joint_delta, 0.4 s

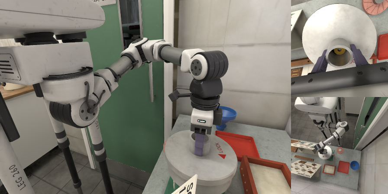R joints -86 109 80 129 69 85 -45, 581 108 220, 0 0 -100, -2 100 0, 56. Torso joints 654. Base. Camera 595 -263 513, -40 83 -38, 91 42 -5

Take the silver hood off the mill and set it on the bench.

R499498441475466554516490 B500500500
